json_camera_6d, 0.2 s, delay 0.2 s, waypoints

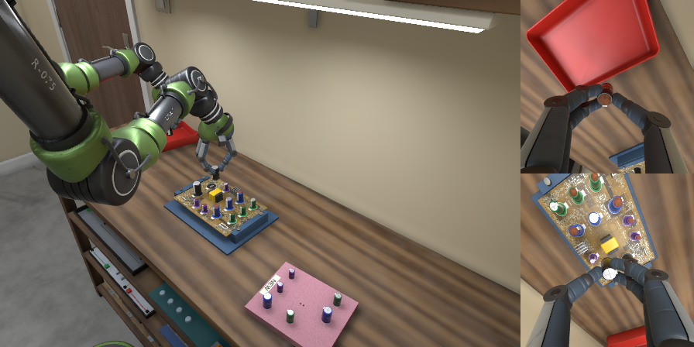R -119 -17 943, -7 85 52, -93 14 -35, 11, tips 0 -14 144, 12 12 146, -12 15 146. L -312 -165 1201, -5 83 55, 100 3 5, 11, tips 0 14 144, 12 -15 146, -12 -14 146. Base. Camera 1415, 1 -83 -56
{"right": {"position": [-0.119, -0.017, 0.943], "rotation": [0.370, 0.504, -0.781, -0.926, 0.135, -0.352], "gripper": 0.011, "thumb": [0.000, -0.014, 0.144], "index": [0.012, 0.012, 0.146], "middle": [-0.012, 0.015, 0.146]}, "left": {"position": [-0.312, -0.165, 1.201], "rotation": [-0.028, -0.553, 0.833, 0.998, 0.030, 0.053], "gripper": 0.011, "thumb": [0.000, 0.014, 0.144], "index": [0.012, -0.015, 0.146], "middle": [-0.012, -0.014, 0.146]}, "base": [0.000, 0.000, 0.000]}

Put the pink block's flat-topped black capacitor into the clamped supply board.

{"right": {"position": [-0.140, -0.007, 0.991], "rotation": [0.487, 0.483, -0.728, -0.870, 0.199, -0.451], "gripper": 0.000, "thumb": [0.000, -0.004, 0.140], "index": [0.012, 0.004, 0.143], "middle": [-0.012, 0.003, 0.141]}, "left": {"position": [-0.333, -0.174, 1.233], "rotation": [-0.126, -0.553, 0.824, 0.990, -0.025, 0.135], "gripper": 0.000, "thumb": [0.000, -0.001, 0.138], "index": [0.012, 0.000, 0.139], "middle": [-0.012, -0.001, 0.141]}, "base": [-0.001, 0.000, 0.000]}
